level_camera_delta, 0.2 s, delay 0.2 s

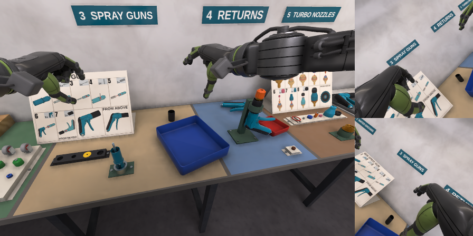R 58 164 433, -29 81 50, -42 -58 70, 96, tips 15 -12 123, 23 106 124, 6 106 126, -10 40 66, -21 40 59. L -259 168 370, 7 81 58, -12 58 -80, 35, tips 15 -12 125, 15 -81 125, 6 -44 74, -10 -40 66, -22 -39 59. Base. Head -11 35. Camera 1284, 0 58 81, 100 0 0

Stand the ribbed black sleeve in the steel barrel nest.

R502501501500500500500t500500500i500500500m500500500r500500500l499500500 L502500501500500500500t500500500i500500500m500501499r500500500l500500500 B529383497
